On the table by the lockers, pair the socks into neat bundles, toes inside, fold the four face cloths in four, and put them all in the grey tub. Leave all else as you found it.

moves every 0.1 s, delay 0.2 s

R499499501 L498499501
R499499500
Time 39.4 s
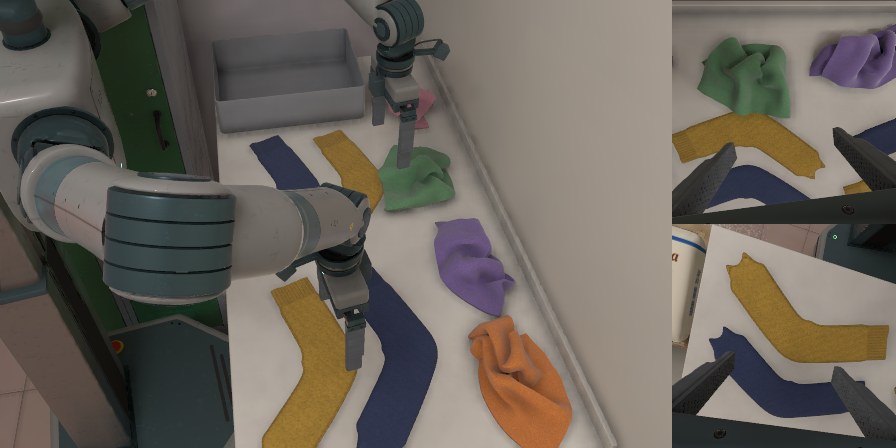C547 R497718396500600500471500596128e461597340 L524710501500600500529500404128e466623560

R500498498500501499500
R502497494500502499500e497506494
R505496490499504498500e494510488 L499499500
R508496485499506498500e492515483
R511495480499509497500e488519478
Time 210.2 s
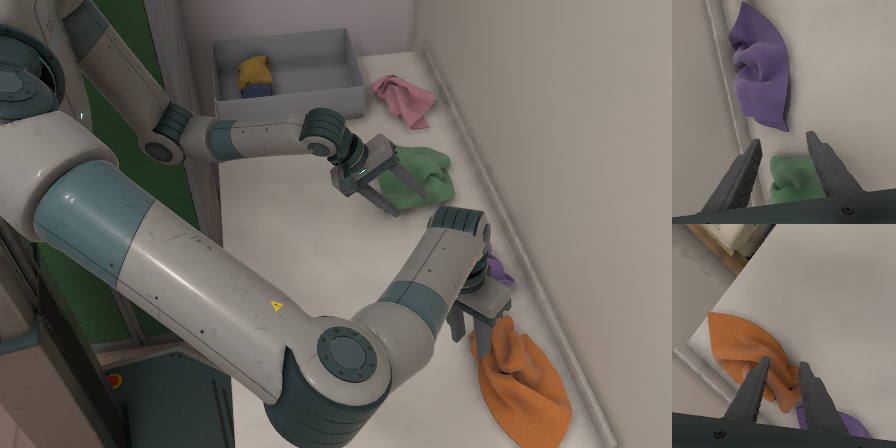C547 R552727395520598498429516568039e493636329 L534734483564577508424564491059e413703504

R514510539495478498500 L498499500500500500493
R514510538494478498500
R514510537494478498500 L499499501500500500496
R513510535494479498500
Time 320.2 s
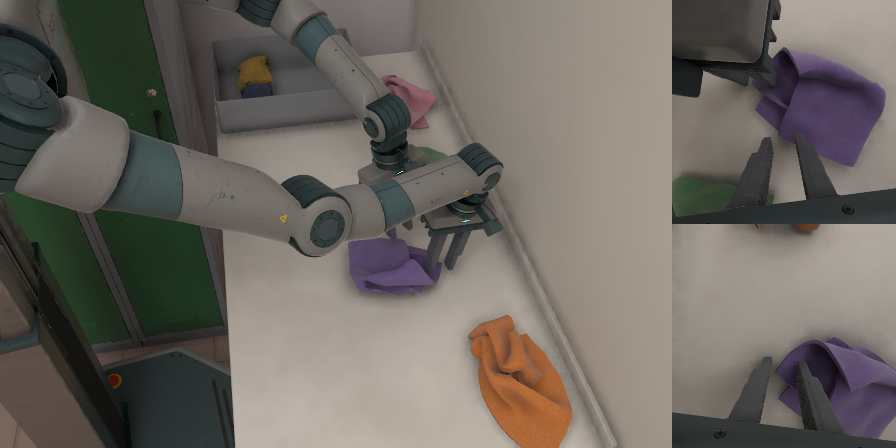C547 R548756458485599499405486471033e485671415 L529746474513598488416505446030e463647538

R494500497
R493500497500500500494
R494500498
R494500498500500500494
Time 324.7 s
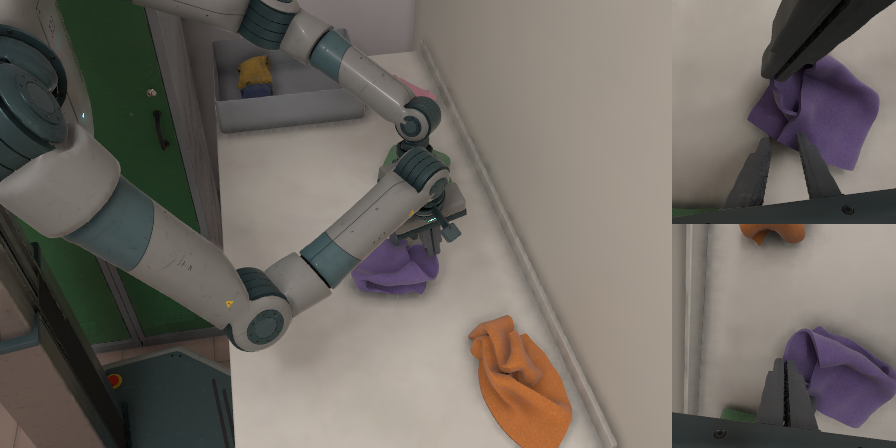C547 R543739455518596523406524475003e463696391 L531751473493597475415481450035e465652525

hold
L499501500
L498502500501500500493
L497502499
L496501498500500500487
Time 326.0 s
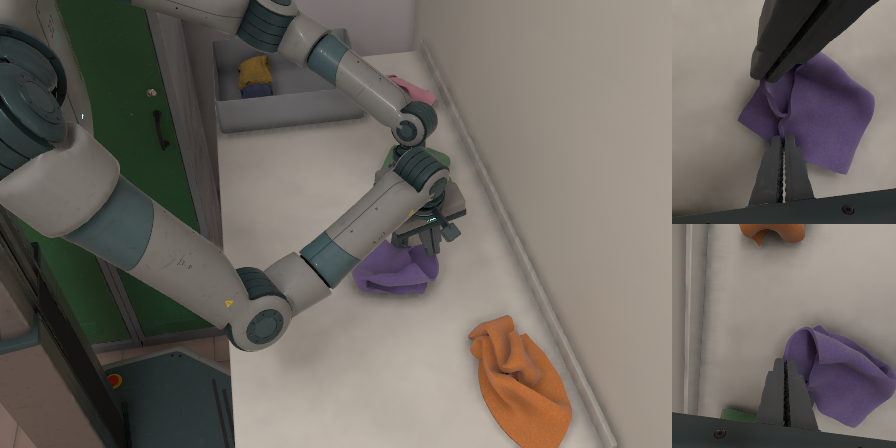C547 R543739455518596523406524475003e463696391 L528752471493597475415481450004e464653526

hold
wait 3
R500493493502507500500 L497491501502501497500e502492507
R501488485503514501500 L496483502504501494500
R502485480504519502500 L495477504505501492500
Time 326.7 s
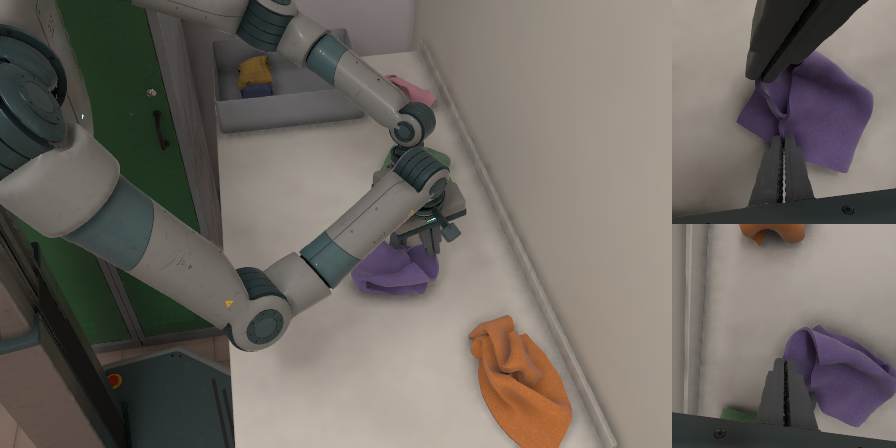C547 R543739455518596523406524475003e463696391 L528752471493597475415482450004e464653527

R502484480505521503500 L495475504505501492500
R501485482505521504500 L495477504504502493500
R500486485505522504500 L497478504504502493500
R499487488505522504500e493503511 L497480504504502494500
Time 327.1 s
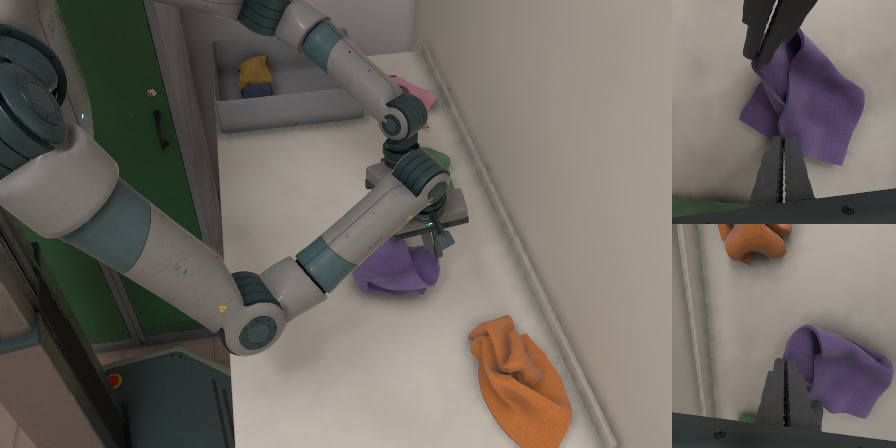C547 R543735450521595524403523493003e461697390 L527747472501598480414490451004e464648534

R499487490505521503500e492503513 L497481503504501494500
R498488492505521503500 L497481504504501494500
R498488492505521503500 L497482504504501494500
R498488492505522504500 L497482503504502495500
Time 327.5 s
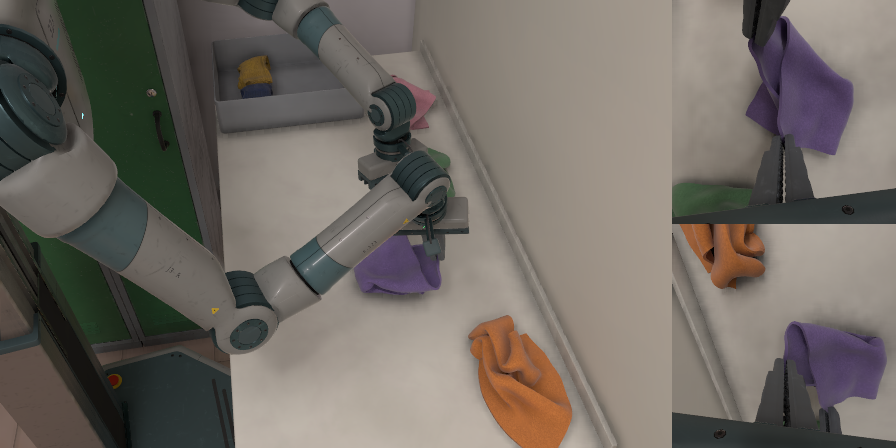C547 R544730445522594525403518518003e458698392 L526740473508598484412500452004e464643539

R498488493505522504500 L498482504504502495500e503485506
R499488493505521504500 L498483504504502495500
R498489493505521504500 L498483503504501495500
R498489493505521504500 L497484503504501495500
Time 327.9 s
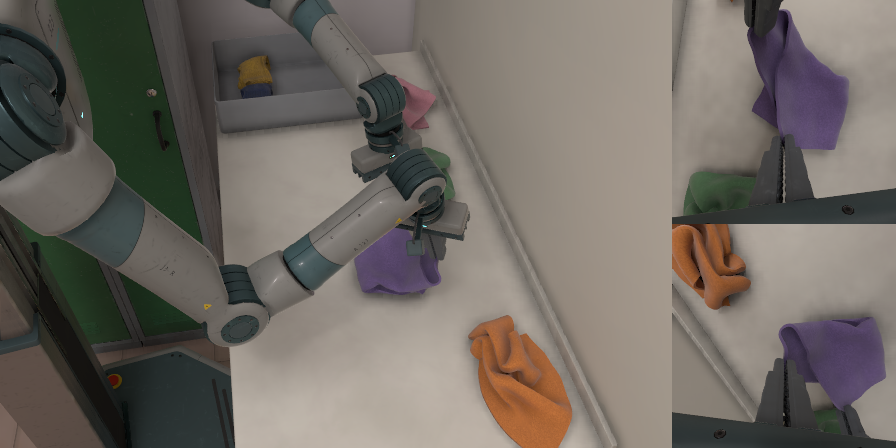C547 R543726443525594525412512545003e454700398 L526734474515598489412508454004e464638544

R498490494506521503500 L497485503504501496500
R498490495506521503500 L498485503503501496500
R498490495506521504500 L498485503503501496500
R497490496506521504500 L498486502503502496500
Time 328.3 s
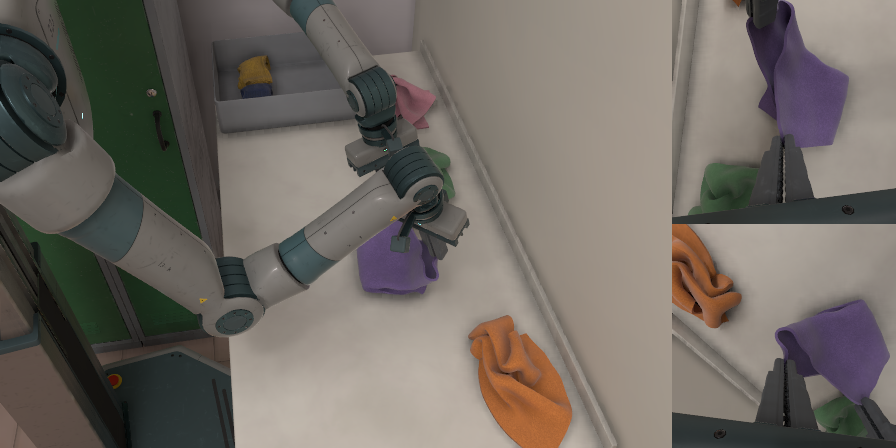C547 R543723441527593525423505563003e453700401 L525729475520598493412515456004e464635545

R498491495505521504500 L498486503504502497500
R497491496506521504500 L498487502503501497500
R497492496506522504500 L498488502503501497500
R497492497506521504500 L498489502503501497500
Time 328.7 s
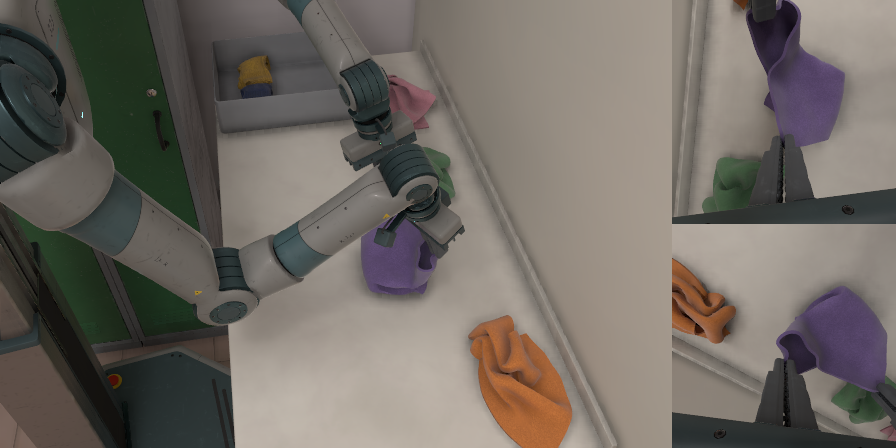C547 R542720439529592525442497582003e450700407 L525724476524597496412521458004e465631547

R497493497506521504500 L498490502503501498500
R498493498506521504500e497497514 L498491501503501499500
R498494498506520503500e498499507 L499492501502501499500
R498495499504515502500e500499502 L499494500502501499500
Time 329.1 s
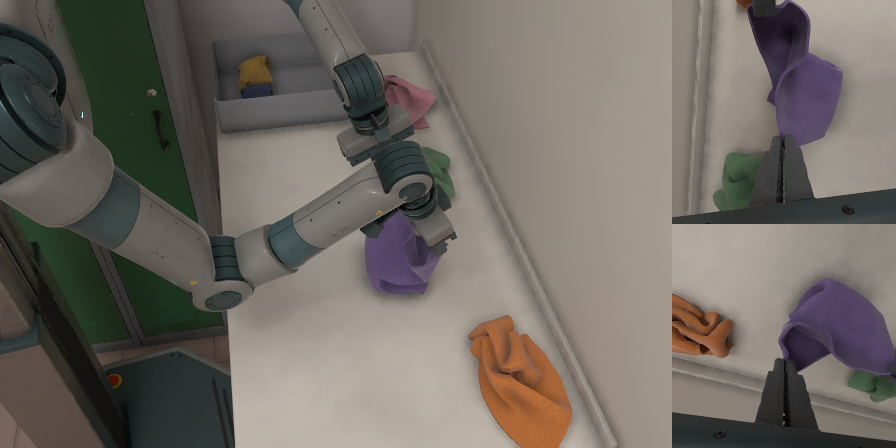C547 R542718438531592524461489591003e448699412 L525721477527596498412524459004e465630547

hold
L498498500
hold
hold
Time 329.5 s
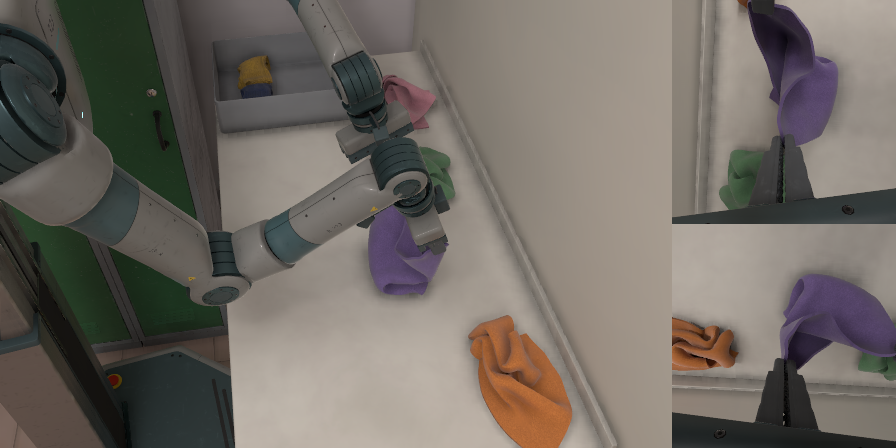C547 R541717438532592523478483596003e447699414 L525719477528596500412526461004e465628547

hold
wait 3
R499499499502504501500 L499498500
R499498499503508501500 L500497500
R499496498505514502500e499499504 L500494501501500499500
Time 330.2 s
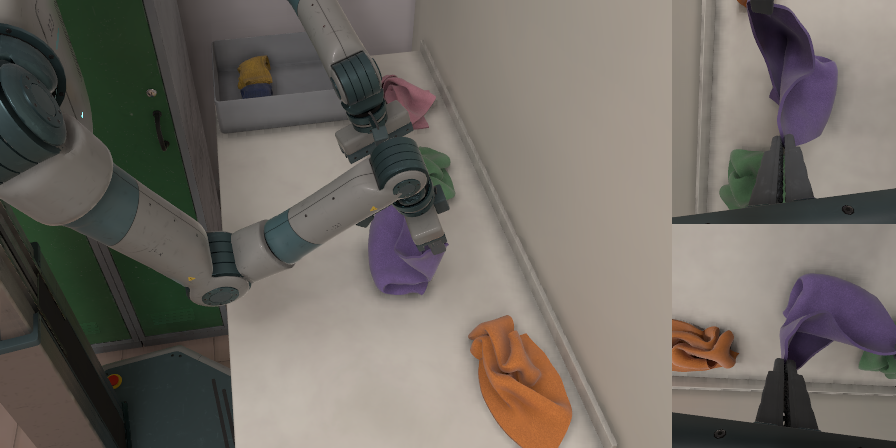C547 R541717438533592523480483596003e447699414 L525719477528596500412526461004e465628547

R498493497507518502500e499501500 L500491502502500498500
R498491495508521502500e500502495 L500488502503500497500
R498489495509522502500e501502494 L500487502504501497500
R499487495509522502500e502501493 L501485502504501496500
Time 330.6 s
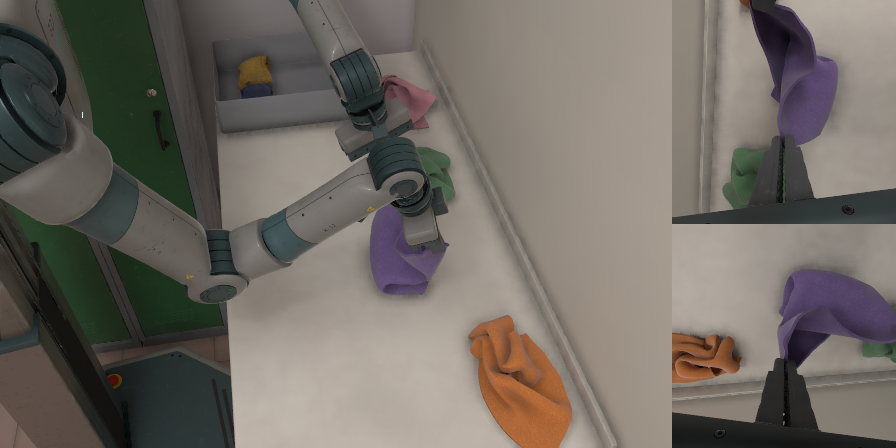C547 R541715437534591524495477597003e446699415 L525718478529596502412528461004e465627547

R499485495509521502500e502500495 L501483501504501496500
R499484495509520501500e501499500 L500482502503501495500
R499482494509520501500e501499501 L500481502504502495500
R499481494509520500500e502500500 L499479502504502494500
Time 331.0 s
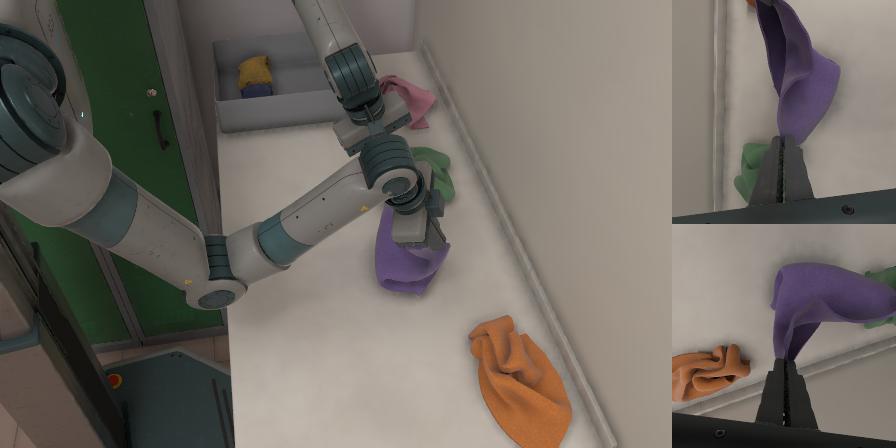C547 R541711436539589524519467593003e446700413 L526713478534594505413533463004e466625547

R499480494508519500500e502499502 L500478501504502494500
R500479493508519500500e503499501 L500477501504502493500
R500478493509519500500e504498499 L500476501504502493500
R500477492509519499500e504497503 L499475501504502493500
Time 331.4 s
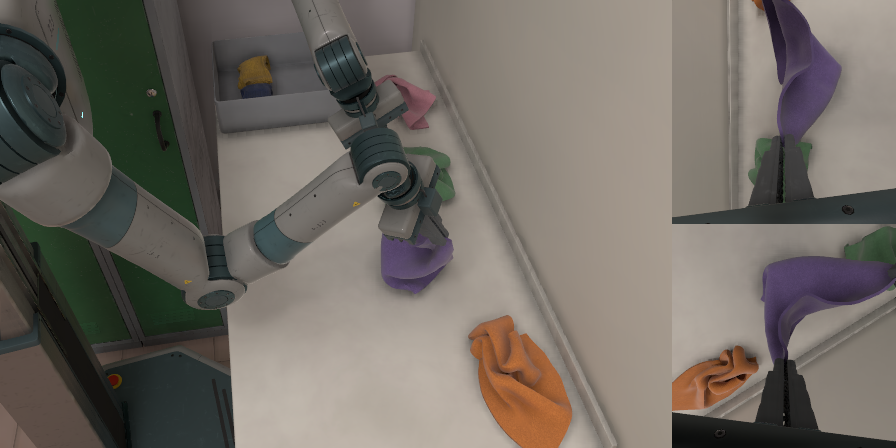C547 R541705434544587523541458581003e446700413 L526705479541591508415541467004e467620548

R500476492509518499500e503496508 L499475502504502493500
R500476492508517499500e504497506 L498475501504502493500
R501475492508517498500e506497501 L499474502505502492500
R501473491510516497500e505497502 L498472501505502491500
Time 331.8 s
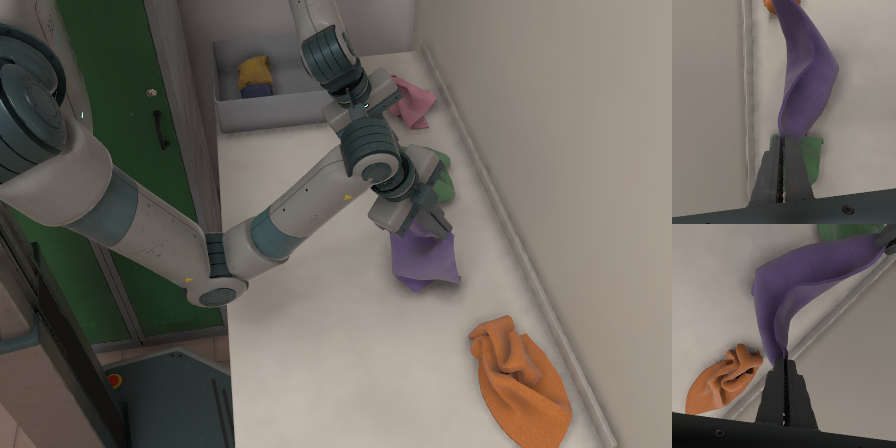C547 R541698431549584522554450568003e446700414 L526698480548587511418549471004e467616549

R501470490512515496500e503497505 L499470500505503490500
R501467490514514495500e503498503 L498466500505504490500
R501465489515513493500e504499497 L498464501505504489500
R501465489515512493500e504500498 L499464501505504489500
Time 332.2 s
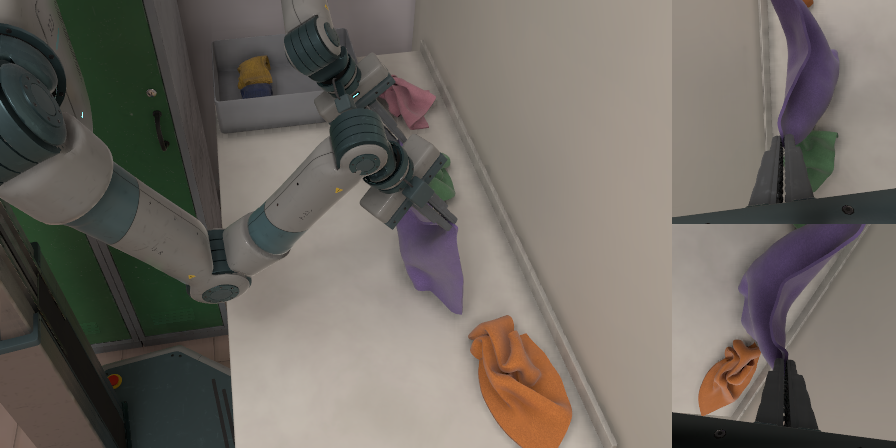C547 R542688428557579522564440548003e447699415 L526688480558580514423559477004e467610550

R501467490514510493500 L499467500505504489500
R502472492512508494500 L499473500504503491500
R501478494509506495500 L498480500503502494500
L499488500502501496500
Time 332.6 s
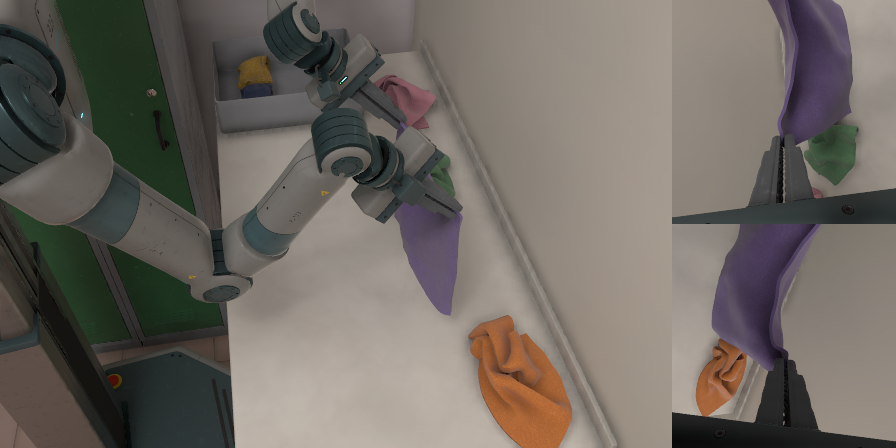C547 R542678425565571526563430532003e448699415 L526678480567573514429569483004e467606550

R499493498 L499493500e501493498
R499497499501501499500 Le501495498
hold
hold
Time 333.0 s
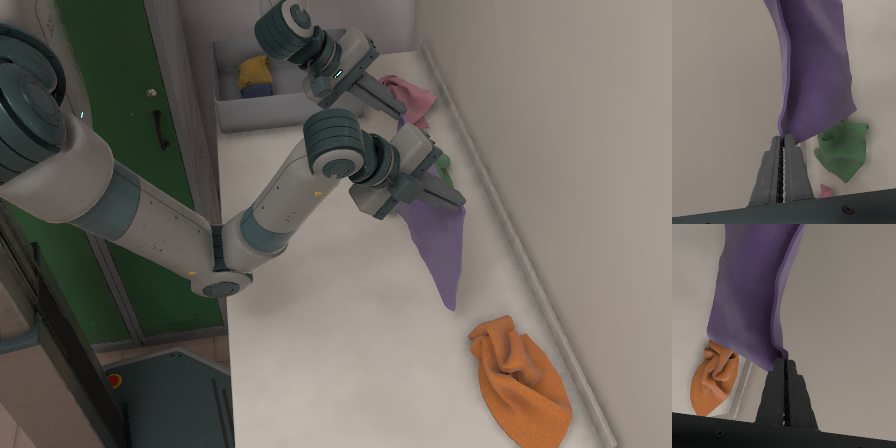C547 R543674424569567528562426525003e448698416 L526674480570569515432572485004e467603550

hold
hold
hold
hold
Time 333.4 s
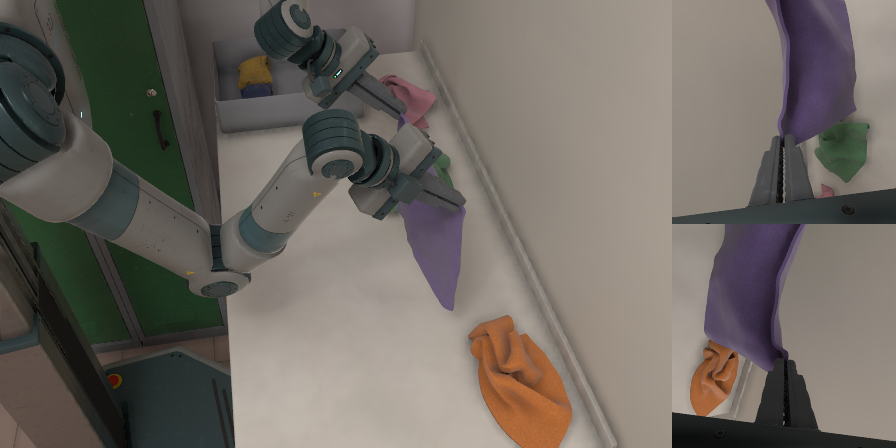C547 R543674424569567528562426525003e448698416 L526674480571569515432572485004e467602550

hold
hold
hold
hold
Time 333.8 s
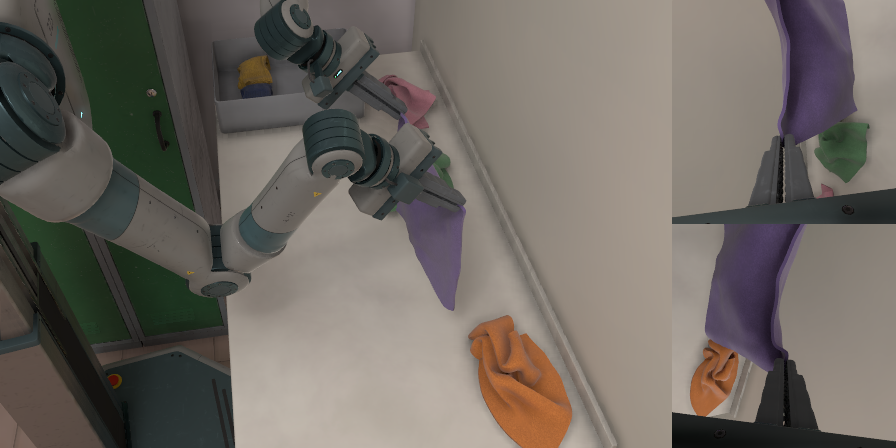C547 R543674424569567528562426525003e448698416 L526674480571569515432572485004e467602550

hold
hold
hold
hold
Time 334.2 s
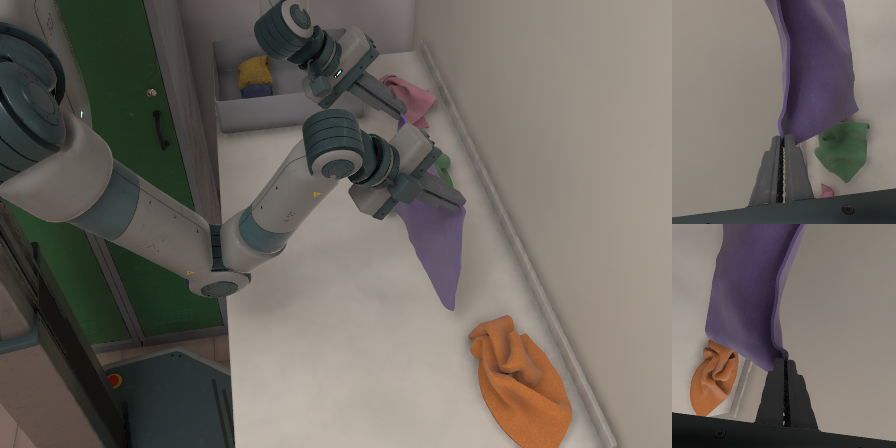C547 R543674424569567528562426525003e448698416 L526674480571569515432572485004e467602550

hold
hold
hold
hold
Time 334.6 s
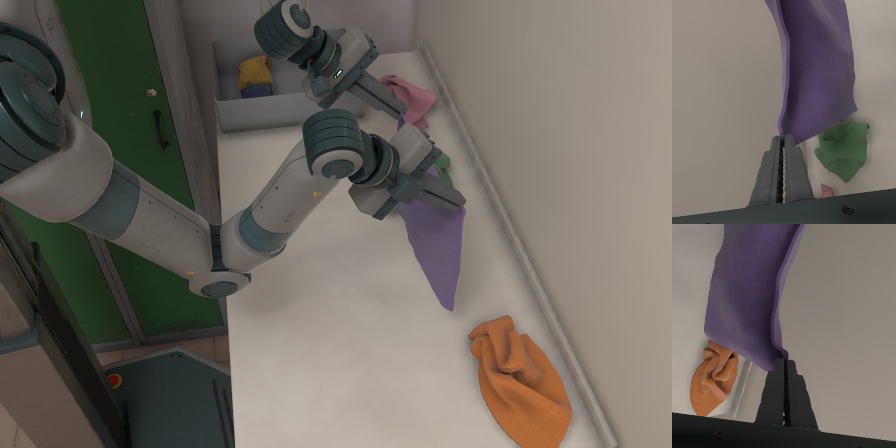C547 R543674424569567528562426525003e448698416 L526674480571569515432572485004e467602550

hold
hold
hold
hold
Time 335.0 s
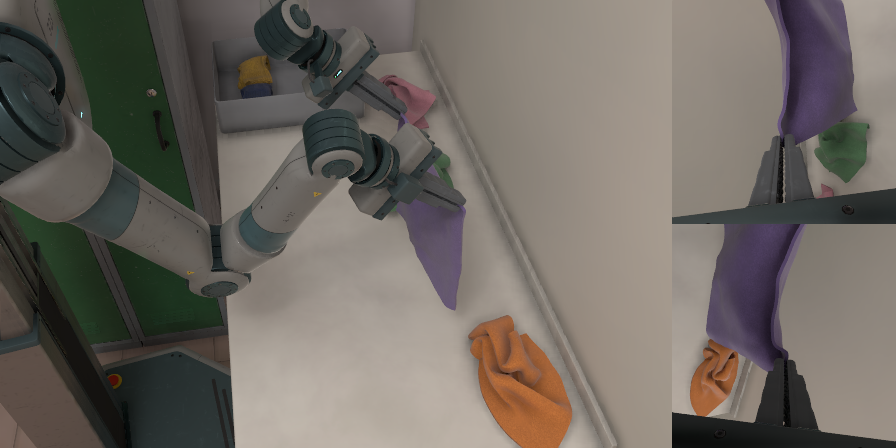C547 R543674424569567528562426525003e448698416 L526674480571569515432572485004e467602550

hold
hold
R498499500501500499500 L498499500
R494500500502499496500e491509488 L493500502501501496500
R487502501504498492500e477518477 L486502505502502492500
